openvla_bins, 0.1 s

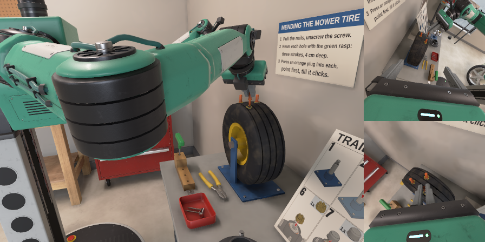R 207 -87 673, 41 45 79, 85 13 -52, 7. L 145 -263 924, 16 80 -57, -93 -6 -36, 110. Base. Camera 483, -6 -94 -32

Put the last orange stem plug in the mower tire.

128 129 128 128 128 128 1 128 128 128 128 128 128 255 128 128 128
